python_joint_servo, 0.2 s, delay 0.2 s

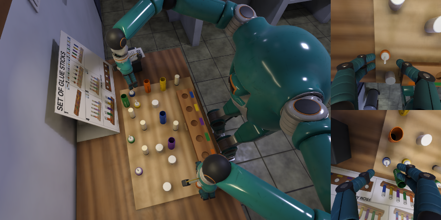R joints 124 56 -88 76 106 -87 -64, 604 -161 111, 0 1 -100, -34 94 1, 49, tips 0 -34 145, 12 32 147, -12 32 147. L joints 106 101 -79 127 -81 79 -40, 405 324 65, 0 0 -100, 0 -100 0, 46, tips 0 32 145, 12 -31 146, -12 -31 146. Torso joints 375. Base. Camera 545 392 780, -9 -48 -87, -98 22 -1
right.servo_j([2.166, 0.972, -1.540, 1.329, 1.843, -1.513, -1.115])
right.gripper.move(0.049)
right.move_thumb(0.000, -0.034, 0.145)
right.move_index(0.012, 0.032, 0.147)
right.move_middle(-0.012, 0.032, 0.147)
left.servo_j([1.843, 1.763, -1.373, 2.224, -1.410, 1.384, -0.690])
left.gripper.move(0.046)
left.move_thumb(0.000, 0.032, 0.145)
left.move_index(0.012, -0.031, 0.146)
left.move_middle(-0.012, -0.031, 0.146)
torso.move(0.375)
base.move(0.000, 0.000, 0.000)

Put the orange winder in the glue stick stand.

right.gripper.move(0.050)
right.move_index(0.012, 0.033, 0.147)
right.move_middle(-0.012, 0.033, 0.147)
left.servo_j([1.773, 1.739, -1.402, 2.230, -1.487, 1.308, -0.670])
left.gripper.move(0.033)
left.move_thumb(0.000, 0.024, 0.145)
left.move_index(0.012, -0.024, 0.146)
left.move_middle(-0.012, -0.025, 0.146)
